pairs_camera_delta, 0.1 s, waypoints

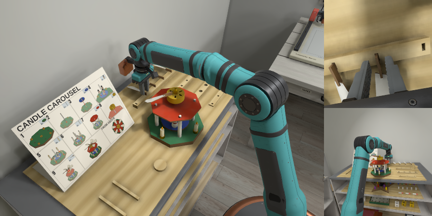R -85 -86 1206, 2 73 68, -56 58 -60, 24. Base. Camera 834, 0 -72 -70

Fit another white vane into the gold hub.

position x=+0 y=+6 z=+7 rotation rx=+0.2 ry=-0.1 rz=+0.1 | base forward=-1 left=-1 turn_left=+0.0
